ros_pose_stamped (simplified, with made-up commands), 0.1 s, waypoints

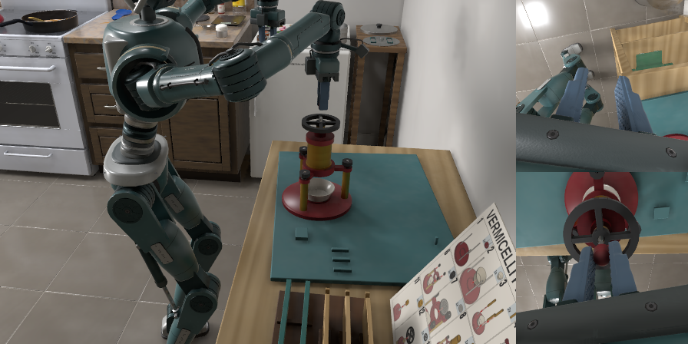R 461 -224 1148, 0 0 -100, 1 -100 0, 16. L 367 337 1134, 0 0 -100, 82 -58 0, 31. Base. Camera 249 -1336 1608, 4 86 -50, 100 -5 -1
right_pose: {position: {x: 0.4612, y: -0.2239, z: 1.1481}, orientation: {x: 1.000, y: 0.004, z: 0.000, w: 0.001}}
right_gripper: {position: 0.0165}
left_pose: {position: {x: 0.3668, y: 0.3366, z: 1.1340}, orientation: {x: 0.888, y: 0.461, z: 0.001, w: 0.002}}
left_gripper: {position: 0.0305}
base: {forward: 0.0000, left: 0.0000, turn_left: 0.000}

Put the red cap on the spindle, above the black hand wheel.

right_pose: {position: {x: 0.4607, y: -0.2222, z: 1.1279}, orientation: {x: 1.000, y: 0.004, z: 0.000, w: 0.001}}
right_gripper: {position: 0.0001}
base: {forward: 0.0000, left: -0.0001, turn_left: 0.000}
